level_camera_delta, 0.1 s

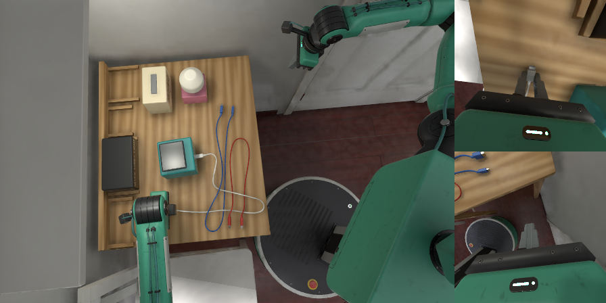R 207 848 475, -25 97 2, 8 0 100, 0. L -201 965 15, -1 100 0, -7 0 100, 16. Base. Camera 977, 0 98 22, 100 0 0

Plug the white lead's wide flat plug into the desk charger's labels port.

R500500500 L497483504501500500491 B500500500
